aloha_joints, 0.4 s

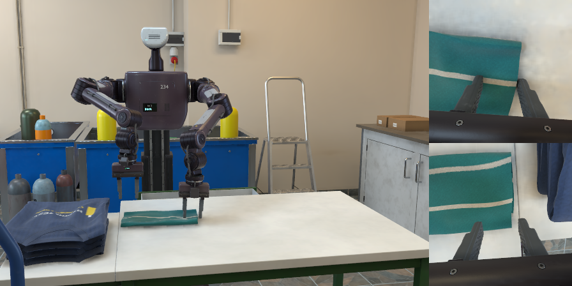R joints 94 16 -115 65 -70 14 -40, 587 -124 893, 0 0 -100, 0 -100 0, 48. L joints 82 9 -112 45 -65 13 129, 608 111 814, 0 -5 -100, 3 100 -5, 48. Torso joints 754. Base. Camera 2240 -61 1349, -98 15 -16, 15 99 0
[1.425, 0.151, -1.962, 0.782, -1.134, 0.222, 2.243, 0.43, 1.645, 0.279, -2.012, 1.127, -1.214, 0.240, -0.691, 0.44, 0.754, 0.000, 0.000, 0.000]

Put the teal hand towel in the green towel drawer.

[1.419, 0.143, -1.961, 0.769, -1.131, 0.227, 2.241, 0.32, 1.644, 0.276, -2.013, 1.121, -1.215, 0.242, -0.693, 0.43, 0.754, 0.000, 0.000, 0.000]
